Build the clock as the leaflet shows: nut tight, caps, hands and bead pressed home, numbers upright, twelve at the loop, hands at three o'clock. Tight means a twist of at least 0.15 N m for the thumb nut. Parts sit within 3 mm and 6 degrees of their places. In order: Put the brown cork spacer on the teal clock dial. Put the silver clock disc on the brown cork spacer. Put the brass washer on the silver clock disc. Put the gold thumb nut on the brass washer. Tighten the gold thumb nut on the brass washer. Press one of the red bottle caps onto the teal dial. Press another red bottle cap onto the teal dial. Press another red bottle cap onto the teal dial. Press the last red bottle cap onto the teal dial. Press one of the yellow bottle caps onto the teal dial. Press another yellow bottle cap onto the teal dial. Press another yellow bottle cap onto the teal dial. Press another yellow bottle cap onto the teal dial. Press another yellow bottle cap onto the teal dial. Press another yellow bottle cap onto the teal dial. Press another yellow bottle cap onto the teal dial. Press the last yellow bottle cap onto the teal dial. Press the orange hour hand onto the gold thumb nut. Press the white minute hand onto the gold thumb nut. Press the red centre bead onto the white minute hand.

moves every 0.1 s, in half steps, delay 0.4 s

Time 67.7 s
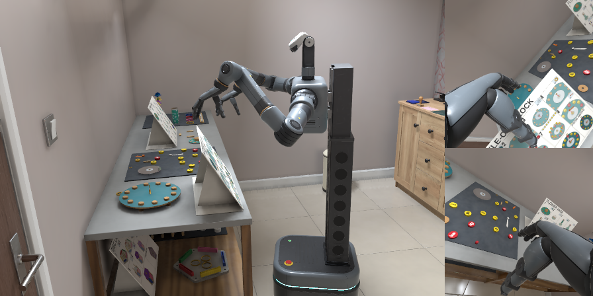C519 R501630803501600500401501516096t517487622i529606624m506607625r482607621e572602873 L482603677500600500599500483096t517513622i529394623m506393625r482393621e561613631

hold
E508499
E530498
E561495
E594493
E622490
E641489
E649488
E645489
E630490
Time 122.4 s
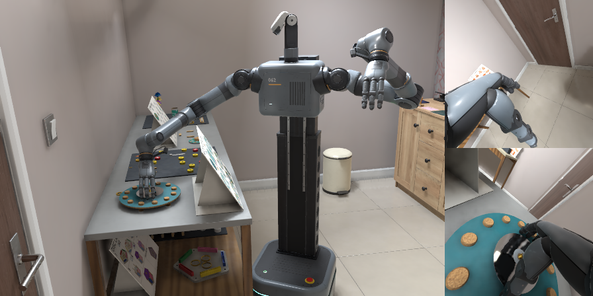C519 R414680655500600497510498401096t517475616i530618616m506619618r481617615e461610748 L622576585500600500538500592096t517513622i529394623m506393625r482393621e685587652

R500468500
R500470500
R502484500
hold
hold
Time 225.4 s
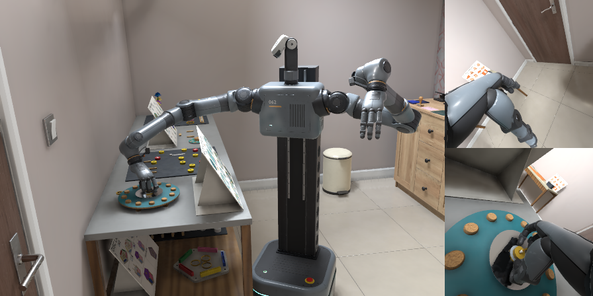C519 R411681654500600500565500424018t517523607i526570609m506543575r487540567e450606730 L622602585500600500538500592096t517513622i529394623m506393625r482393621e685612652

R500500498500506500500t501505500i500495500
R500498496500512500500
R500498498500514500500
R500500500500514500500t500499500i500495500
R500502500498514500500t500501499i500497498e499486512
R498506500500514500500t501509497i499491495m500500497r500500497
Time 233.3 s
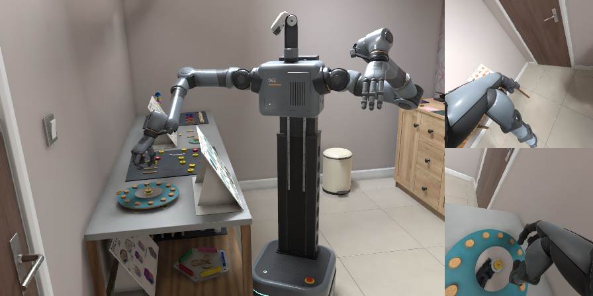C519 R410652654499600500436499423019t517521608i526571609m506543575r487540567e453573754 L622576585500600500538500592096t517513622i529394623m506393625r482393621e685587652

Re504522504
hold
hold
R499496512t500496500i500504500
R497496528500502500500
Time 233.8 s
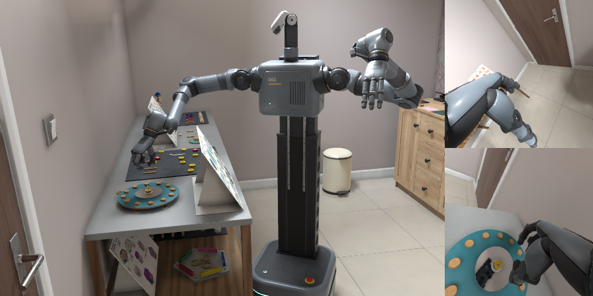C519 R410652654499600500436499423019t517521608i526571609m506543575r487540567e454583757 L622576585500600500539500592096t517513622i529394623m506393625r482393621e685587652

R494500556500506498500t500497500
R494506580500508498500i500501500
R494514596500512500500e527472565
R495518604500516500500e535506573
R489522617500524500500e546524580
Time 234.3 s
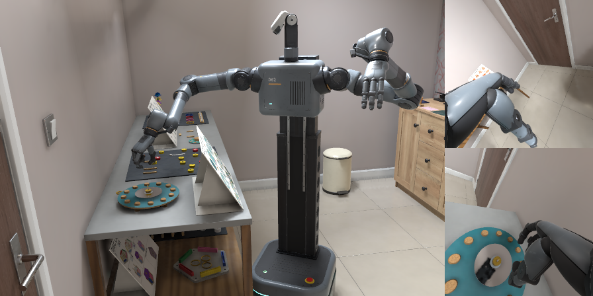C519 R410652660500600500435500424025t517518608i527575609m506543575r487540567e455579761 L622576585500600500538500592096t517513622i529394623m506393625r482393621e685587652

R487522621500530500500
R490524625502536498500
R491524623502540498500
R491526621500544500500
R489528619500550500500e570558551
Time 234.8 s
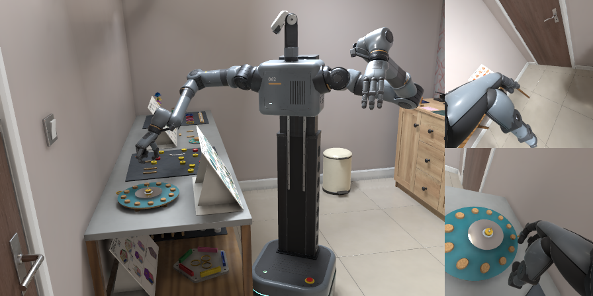C519 R407656685500600499424499435025t517518608i527575609m506543575r487540567e463577776 L622576585500600500538500592096t517513622i529394623m506393625r482393621e685587652

R489528621502554500500e568560539
R491528619502558500500e557546527
R491528619502564500500e549536520
R491530617500570500500e540536510
R491530615500574500500e530536503
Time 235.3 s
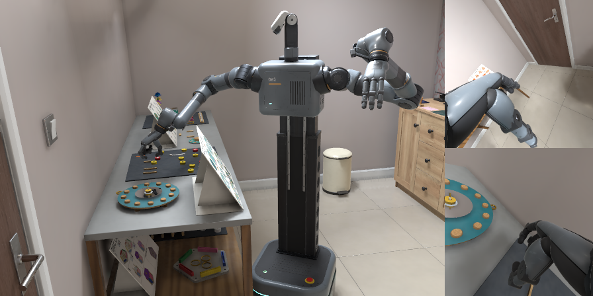C519 R404662718500600499404500470025t517518608i527575609m506543575r487540567e480588794 L622576585500600500539500592096t517513622i529394623m506393625r482393621e685587652

R489532617502580500500e522538495
R489530611502582500500e509540486
R491530607500582500500e501540480
R492528598500580500500e493538474
R492528592502578498500e483536467
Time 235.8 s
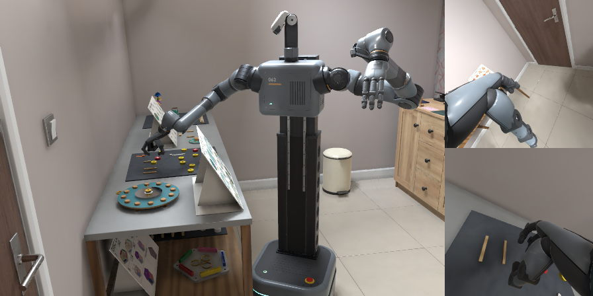C519 R402669750500600499405500533025t517518608i527575609m506543575r487540567e493598799 L622576585500600500539500592096t517513622i529394623m506393625r482393621e685587652

R491524578502570498500e476530465
R493524560502556500500e477524469
R496520538502538500500
R497514522500524500500
R498506510500512500500
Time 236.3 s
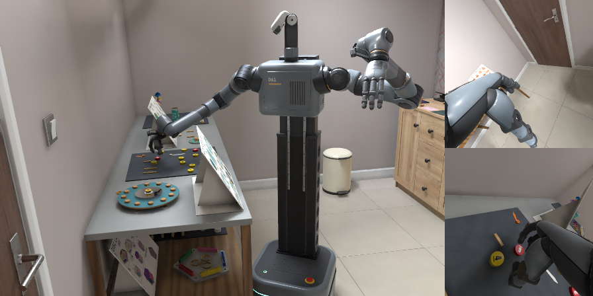C519 R399677779500600499457501590025t517518608i527575609m506543575r487540567e492610792 L622576585500600500538500592096t517513622i529394623m506393625r482393621e685587652

hold
hold
hold
hold
R500500500
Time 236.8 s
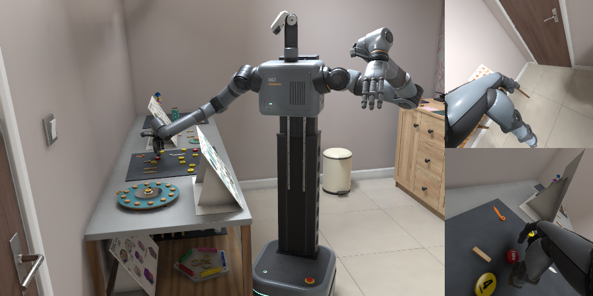C519 R398681785500600500477500597025t517518608i527575609m506543575r487540567e489612788 L622576585500600500538500592096t517513622i529394623m506393625r482393621e685587652

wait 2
R500510500500504500500
R500520500500508500500t500502500i500497500
R500526500t501504499i500496499m500500499r500500499
R500524500t500502500i500498500m500501500r500499500
R500514502t500504500i500495500
Rm500500501r500500501
R502500502t500503500i500495500
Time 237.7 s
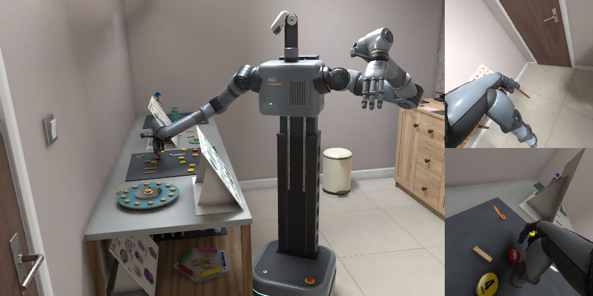C519 R398683785500600500480500598023t517519608i526574609m506543575r487540567e488614786 L622576585500600500538500592096t517513622i529394623m506393625r482393621e685587652

Rt500503500i500495500
Ri500495500
Rt500503500i500495500
Rt500502499i500497498m500500499r500500499
Ri500497498m500500498r500500498
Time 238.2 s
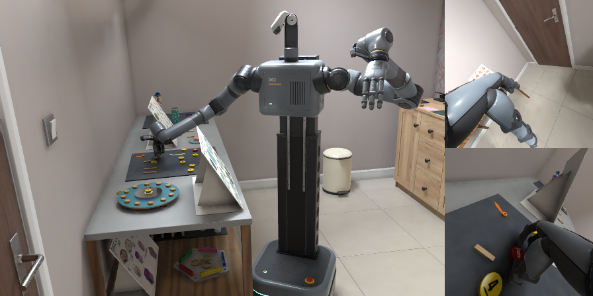C519 R398686786500600500480500598016t517523607i526567609m506544575r487540567e488615785 L622576585500600500539500592096t517513622i529394623m506393625r482393621e685587652

R500496500t501504499i500495498m500500497r500500497
R498490494t501504499
R489478468500498500500t501505498m500500498r500500498
R479466435500494500500i500494498m500500498
R472468405502486500500t501506498i500493497m500500498r500501498e467498473
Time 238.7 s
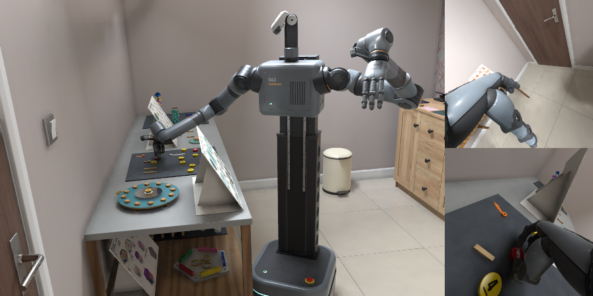C519 R399686786500600500480500598013t517525608i526565609m506544574r487540566e488615785 L622576585500600500539500592096t517513622i529394623m506393625r482393621e685587652

R471476387502480500500e462498466
R473480379500474500500t501507498i499491496m500500498e464500464
R479482379498468500500t501508497i499490496r500500499e470502465
R485482379498460500500e475500471
R493484380500454500500t501510496i499489495m500500499r500500499e479496479
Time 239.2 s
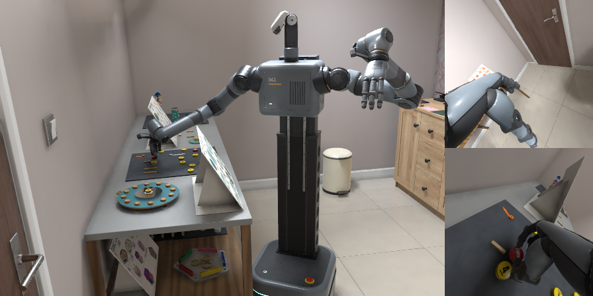C519 R394679770500600500473500596012t517525608i526565610m506544571r487541563e482614780 L622576585500600500539500592096t517513622i529394623m506393625r482393621e685587652

R499482378500444500500e481492487
R505484378498436500500t502511496i499488494m500500499r500500499e486490493
R511484381498430500500e488486499
R519486383498422500500t502512495i499487493m500500499r500500499e490482504
R525488391498420500500e490478508
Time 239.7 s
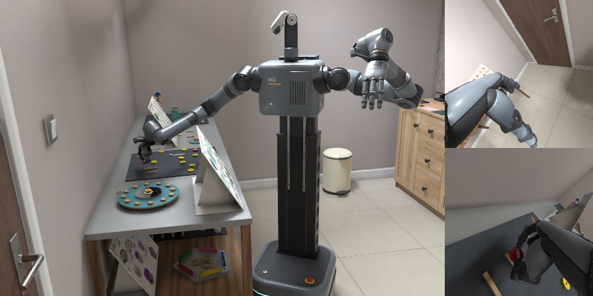C519 R390675741500600501445499584012t517525608i526565610m506544569r487541562e476614774 L622576585500600500538500592096t517513622i529394623m506393625r482393621e685587652

R529490397498416500500t503514494i499486492m500500499r500501499e491474512
R534490406500418500500e489472513
R536490412500416500500t503515494i499484492m500500499r500501499e486468511
R536492418498418498500e484464507
R539492424498416498500t503516493i499483491m500501498r500500499
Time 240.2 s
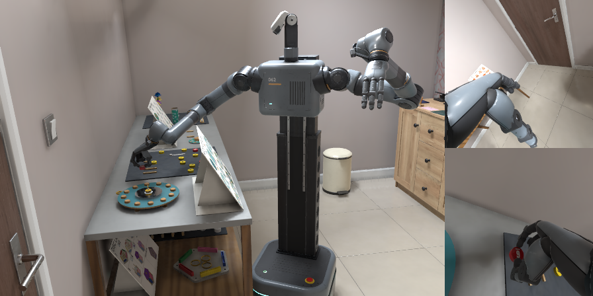C519 R395671706499600500403499525012t516525608i526565610m506544568r487541560e472609773 L622576585500600500538500592096t517513622i529394623m506393625r482393621e685587652

R541494428498416498500
R541494432498418500500t503517492i499483489r500500499
R543494434498418500500
R543496438500420498500t503519492i498481489m500500499r500500499
R538496446500428498500
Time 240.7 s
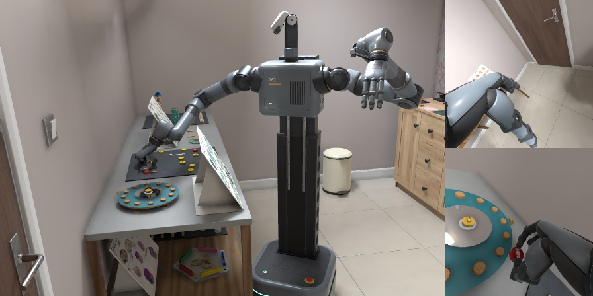C519 R404669686500600500410500457012t517525609i526565610m506544566r487542559e468601774 L622576585500600500538500592096t517513622i529394623m506393625r482393621e685587652

R532498457498436498500t504520491i499481488r500500499
R534500458500438498500
R536500458500438500500
R544502454500430498500
R548506452500422498500
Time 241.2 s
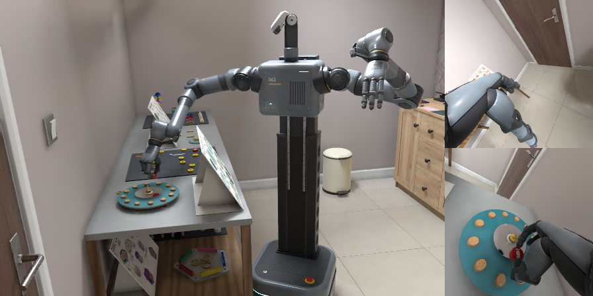C519 R416668668500600500467500406013t516525609i526564610m506545564r487542558e457584764 L622576585500600500538500592096t517513622i529394623m506393625r482393621e685587652

R550516450500420498500
R548528454500422500500
R542534460500432500500
R535532470500446500500
R525524481500464500500
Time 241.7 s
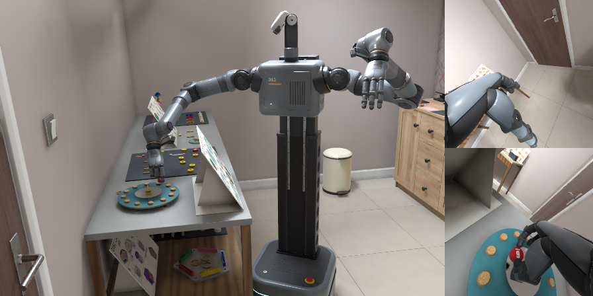C519 R427669656500600500530500405013t517525609i526564610m506545564r487542557e455595751 L622576585500600500539501592096t517513622i529394623m506393625r482393621e685587652

R514516489500478500500
R506510498
hold
hold
hold
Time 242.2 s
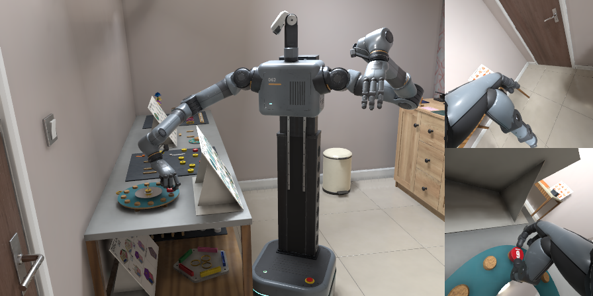C519 R437677647501600500573499431013t517525609i526564610m506545564r487542557e457604735 L622576585500600500538500592096t517513622i529394623m506393625r482393621e685587652

hold
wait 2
R498500498500494502500
R498502496502488502500
R498508494
R500516498
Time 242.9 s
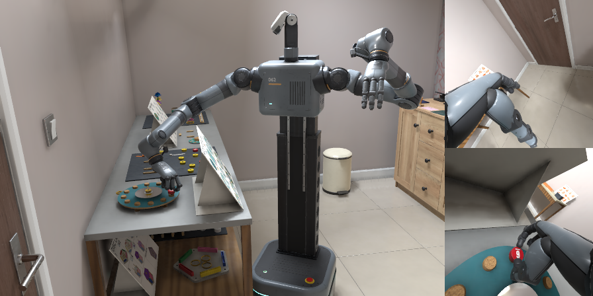C519 R437678647501600500574499433013t517525609i526564610m506545564r487542557e457604734 L622576585500600500539500592096t517513622i529394623m506393625r482393621e685587652

R500516500
R500512500
R500510500
R500516502
R498522502
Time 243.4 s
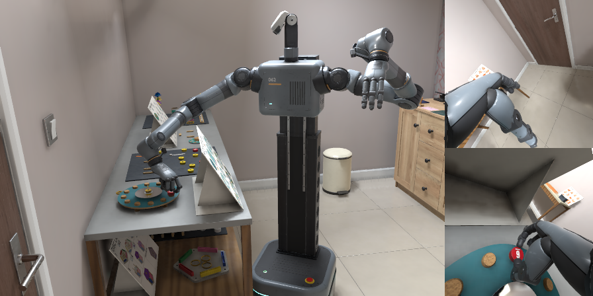C519 R437680646500600501578501437013t517525609i526564610m506545564r487542557e458606731 L622576585500600500539500592096t517513622i529394623m506393625r482393621e685587652

R498528502500500500500
R498534502
R498538502
R498538502
hold
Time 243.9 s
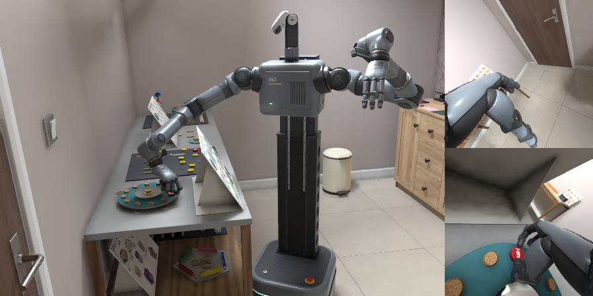C519 R437681646499600500577500437013t517525608i526565609m506545564r487542557e458606730 L623576586500600499539501592096t517513622i529394623m506393625r482393621e685587652

hold
R498528502t501510497i499489496
R498518504t500500501i500499500
R498510502t500499500i500501500
R498502502
R498498502t500498500
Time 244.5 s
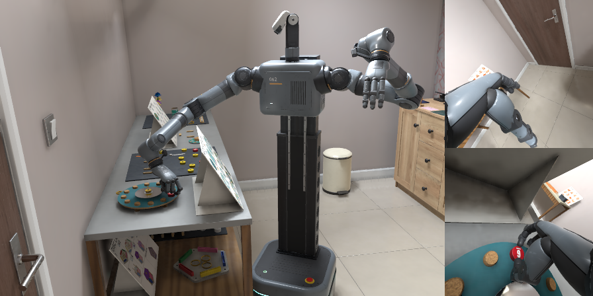C519 R437682646499600499577500437013t517525607i526566608m506545564r487542557e458607730 L623576586499600499539501592096t517513622i529394623m506393625r482393621e685587652

Rt500498500i500502500
Rt500496500i500505500
hold
Ri500504501m500499504r500499503
R502498500m500500506r500499505
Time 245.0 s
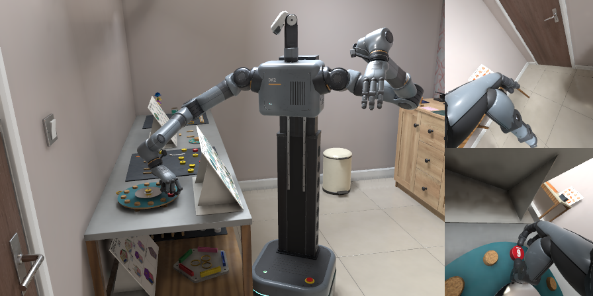C519 R436682646500600500577501437015t517524607i526567608m506545564r487542557e458606731 L622576585500600500538500592096t517513622i529394623m506393625r482393621e685587652

R502490500t501499501m500500506r500499505
R498482506500502500500t500497501i500503501m500500506r500499506
R484478535500510500500m500499505
R467478570500522500500t500498500i500502500r500499504e487466575
R456482598500532500500m500500502r500500502
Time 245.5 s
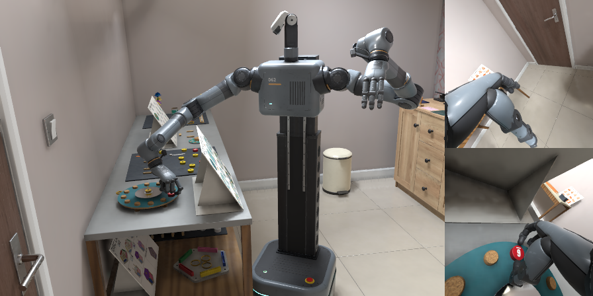C519 R437681647500600500577501437021t517520607i526572608m506544569r487541561e458606731 L622576585500600500538500592096t517513622i529394623m506393625r482393621e685587652

R455488616498538498500
R461492624498542498500
R469494623500544500500
R480496625502544500500
R490498625500544498500
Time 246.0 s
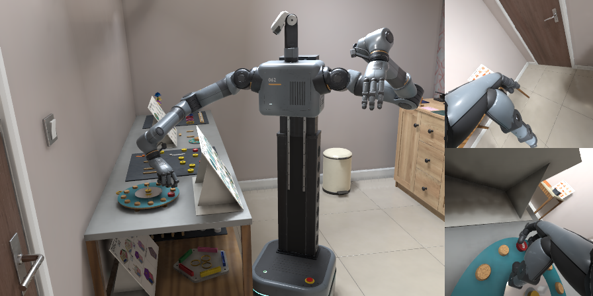C519 R431676659499600501567501426025t517518608i527575609m506543574r487540566e456600745 L622576585500600500539500592096t517513622i529394623m506393625r482393621e685587652

R501502618500542498500
R509504614502540498500e550460582
R519506615502542498500e564474587
R531508621500544500500e586492596
R543510620502546500500e608508599
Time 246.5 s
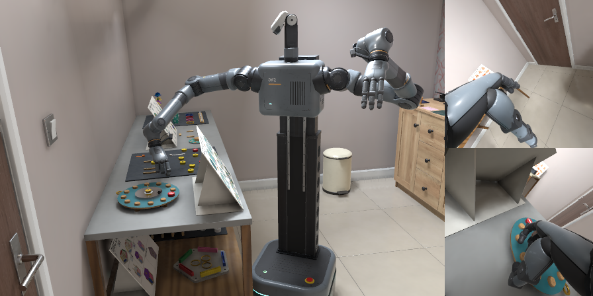C519 R423674695500600499529499404025t517518607i527575609m506544575r487540567e463579777 L622576585500600500539500592096t517513622i529394623m506393625r482393621e685587652

R549510610502544500500e634544592
R554510598500540500500e657576575
R562510589500538498500e678592550
R570512587502538498500e687592518
R580514585502538500500e694586485
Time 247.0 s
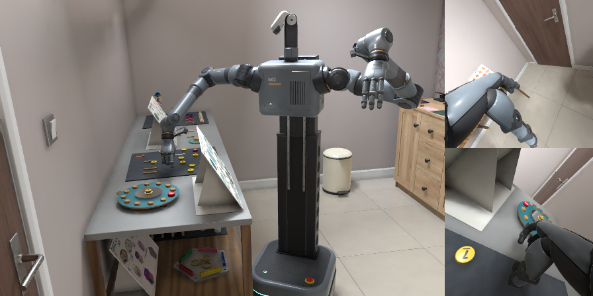C519 R429675722501600500493500400025t517518607i527575609m506544575r487540567e481577797 L622576585500600500538500592096t517513622i529394623m506393625r482393621e685587652

R586514582500536500500e688572458
R581516570500532498500e660556441
R566516553500526498500e619538439
R546516534502516498500e576524453
R527514521502508498500e541514470
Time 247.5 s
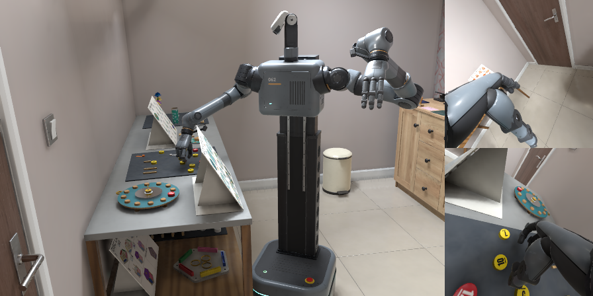C519 R448677749500600500455500411025t517518607i527575609m506544575r487540567e538602804 L622576585500600500539500592096t517513622i529394623m506393625r482393621e685587652

R512508509500504498500
hold
hold
hold
L500500500
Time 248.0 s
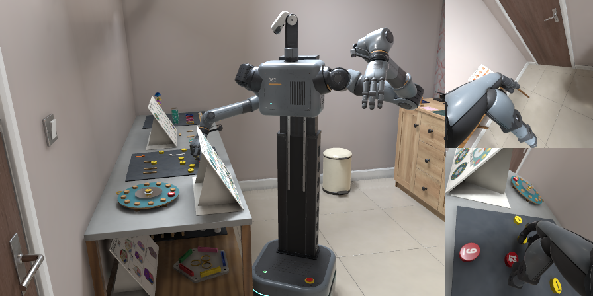C519 R461680760500600500441500420025t517518607i527575609m506544575r487540567e557608794 L622576585500600500538500592096t517513622i529394623m506393625r482393621e685587652

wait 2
R498508502500498502500
R496516504t500503500i500497500
R496522502t501504499i500496499m500500499r500500499
R498522500t500502500i500498500m500500501r500499500
R500514500t500504500i499495500m500500501r500499500
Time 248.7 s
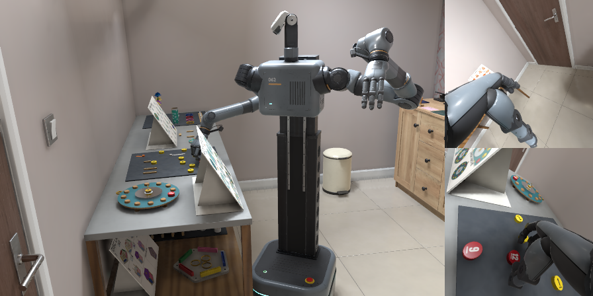C519 R462681761501600500440500420025t517518607i527575609m506544575r487540567e557608794 L622576585500600500538500592096t517513622i529394623m506393625r482393621e685587652

R502506500m500500501r500500501
Ri500495500r500501500
R500500500t500503500i500495500
Ri500495500
Rt500503500i500495500
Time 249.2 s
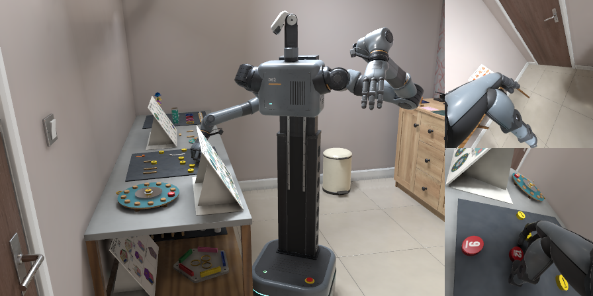C519 R461685761500600500440500420020t517521607i526571609m506544575r487540567e556610793 L622576585500600500539500592096t517513622i529394623m506393625r482393621e685587652

Ri500497499m500500499
Rt501502499m500500498r500500498
R500496500t501505498i500496498m500500497
R494490498i500495498m500500497r500500498
R468478491t500504499r500500498
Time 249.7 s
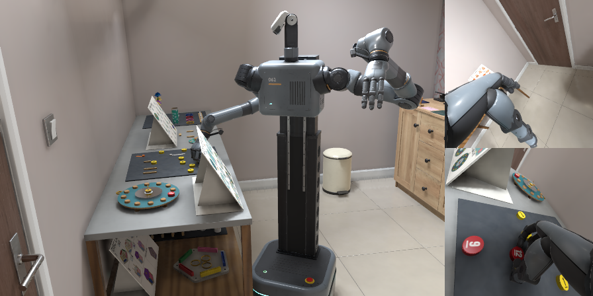C519 R461685761500600500440500420014t517524608i526565609m506544575r487541567e556610793 L622576585500600500539500592096t517513622i529394623m506393625r482393621e685587652

R437470483
R409474472t500505498i499493497m500500498
R392482461502502502500
R388488453t501507498i499492497r500500499
R390488449
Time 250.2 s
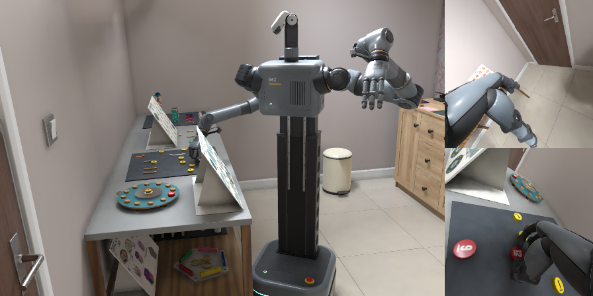C519 R457682760500600500440500420013t517525608i526565609m506544572r487541564e554610794 L622576585500600500539500592096t517513622i529394623m506393625r482393621e685587652

R393488443t501508497i499491496m500500499r500501498
R399490436500502502500
R403492428t502510496i499490495m500500498
R408492420500502502500
R416492414t502511495i499488494r500500499
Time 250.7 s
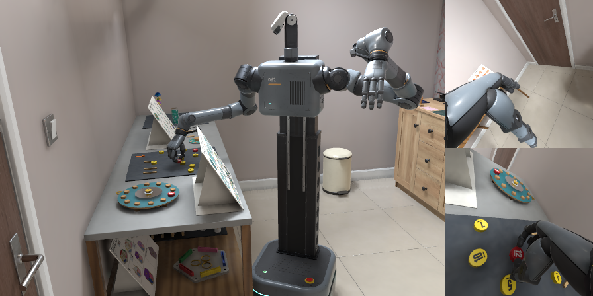C519 R429678748500600500440500420012t517525608i526565609m506544570r487541563e528618795 L622576585500600500539500592096t517513622i529394623m506393625r482393621e685587652

R424492407500502502500
R430494401
R437496399500502502500t502513495i499487493m500500499r500500499
R447496394
R455498388500502502500t503514494i499486492m500500498r500500499
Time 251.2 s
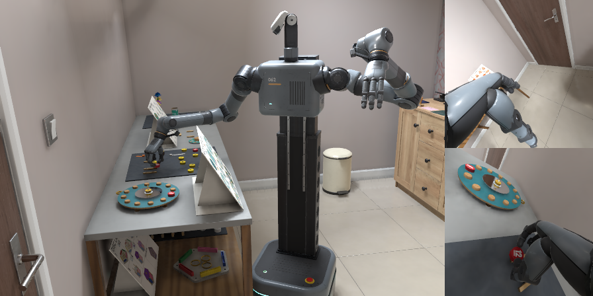C519 R402676725500600500439500421012t517525608i526565609m506544568r487542561e496624781 L622576585500600500539500592096t517513622i529394623m506393625r482393621e685587652

R465500387
R471500389t503515494i499485492r500500499
R480500403
R489500424500502502500t503516493i499484491m500501499r500501499
R494500448
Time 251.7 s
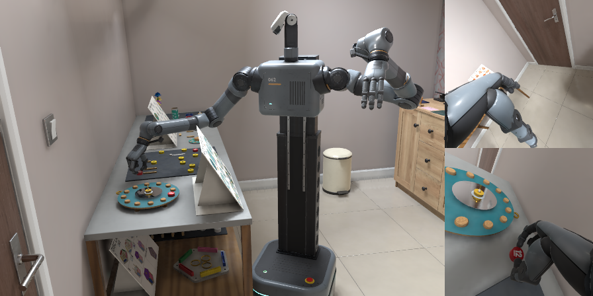C519 R389675699500600500438500422012t517525608i526565609m506544567r487542560e481625765 L622576585500600500538500592096t517513622i529394623m506393625r482393621e685587652

R497500468t503518492i499483490r500501499
R499500486
Rt503519491i498482489m500500499r500500499
hold
hold
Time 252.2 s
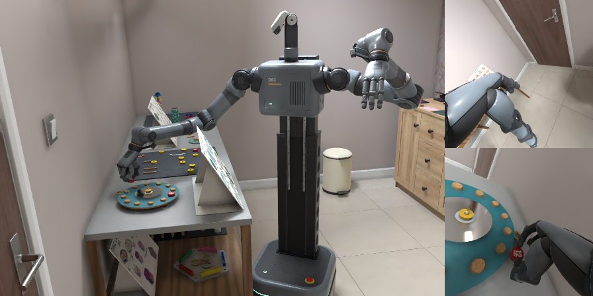C519 R385675679499600501437500423013t517525608i526565609m506545565r487542558e473625747 L622576585500600500538500592096t517513622i529394623m506393625r482393621e685587652

Re496494506
Re483476525
R498498500e470458539
Re466448542
Re468442535
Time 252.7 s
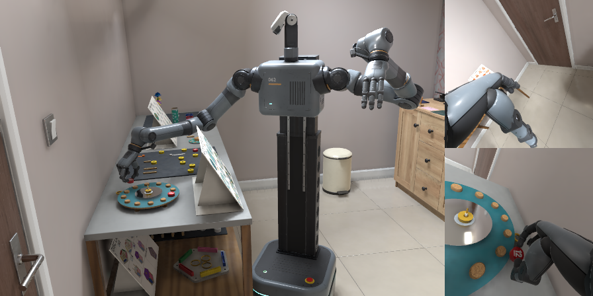C519 R385675678499600501437500423013t516526608i526565609m506545564r486542557e473625746 L622576585500600500539500592096t517513622i529394623m506393625r482393621e685587652

Re467440527
Re469438521
Re471436515
R498498502e476444509
Re488468505
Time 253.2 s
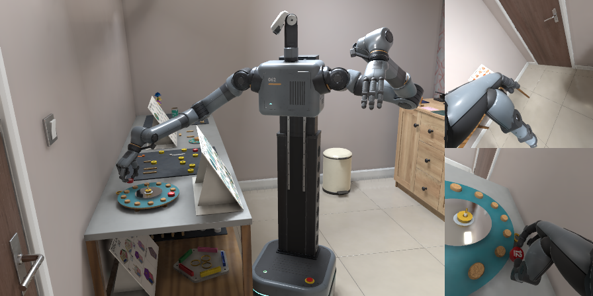C519 R385675677499600501437500422013t516526608i526565609m506545564r486542557e464611756 L622576585500600500539500592096t517513622i529394623m506393625r482393621e685587652

R500500502
Rt504520491i498481489m500500499r500501499
hold
hold
R500500490
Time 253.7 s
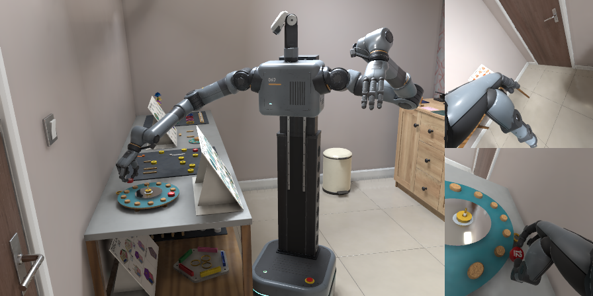C519 R384675678499600501437500422013t516526608i526565609m506545564r486542557e459600758 L622576585500600500539500592096t517513622i529394623m506393625r482393621e685587652

R499500478
R496500458500502500500
R495502442
R497504438500502500500
R500504446
R500506462
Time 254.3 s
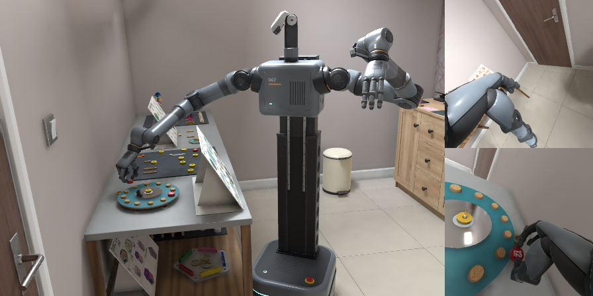C519 R384675675499600501437500423013t516525608i526565609m506545563r486543557e459602754 L622576585500600500539500592096t517513622i529394623m506393625r482393621e685587652

R501506478
R500504492
R500502498
hold
hold
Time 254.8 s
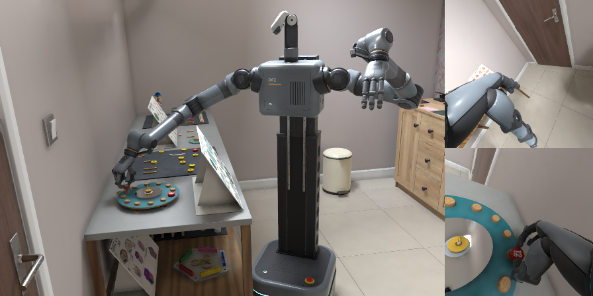C519 R384677661500600501436500423013t516525608i526565609m506545563r486543557e459606743 L622576585500600500538500592096t517513622i529394623m506393625r482393621e685587652

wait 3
R500504502498502498500
R500508502498504498500
R502514502
R502516500
R500514500
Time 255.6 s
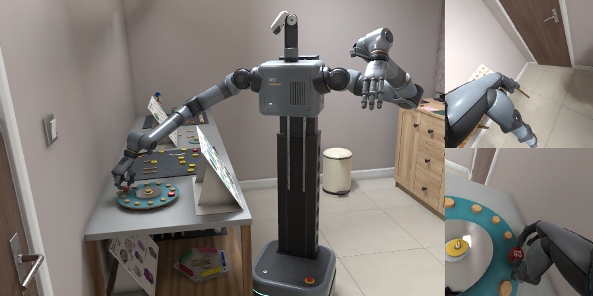C519 R384677661499600500436500423013t516525608i526565609m506545563r486543557e459606742 L622576585500600500539500592096t517513622i529394623m506393625r482393621e685587652

R500510500
R500512500
R500516500t505520491
R502520502
R502528502
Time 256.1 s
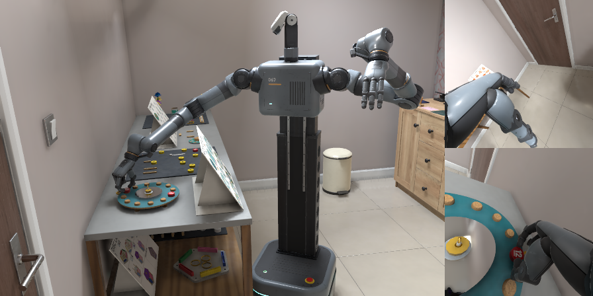C519 R384680661500600500434500424013t516525608i526565609m506545563r486543557e459608742 L622576585500600500539500592096t517513622i529394623m506393625r482393621e685587652

R502534502
R502538504t503519492
R502538504
hold
hold
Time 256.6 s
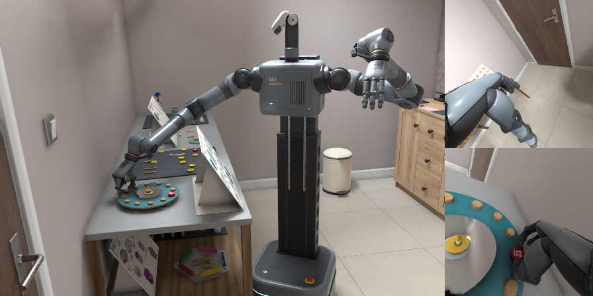C519 R384681661499600499434499425013t517525608i526565609m506545563r486543557e460609740 L623576586499600499539501592096t517513622i529394623m506393625r482393621e685587652

R502528504t501510497i499489496
R502518502t500501500i500499500
R502510502t500499500i500501500
R502502502i500501500
R502500502t500498500
Rt500497500i500502500
